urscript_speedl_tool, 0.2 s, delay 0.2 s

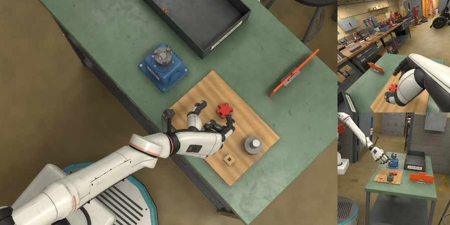R 141 1161 266, 33 59 73, 88 7 -46, 42, tips 21 22 177, 21 110 178, 9 61 106, -14 57 94, -31 55 85. Camera 1311, 0 97 22, 100 0 0

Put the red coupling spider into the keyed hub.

speedl(in_tool([-0.058, 0.015, 0.051, -0.36, -0.18, 0.23]), a=5)
rq_move(176)
set_thumb([0.000, 0.000, 0.000])
set_index([0.000, 0.000, 0.000])
set_middle([0.000, 0.000, 0.000])
set_ring([0.000, 0.000, 0.000])
set_little([0.000, 0.000, 0.000])
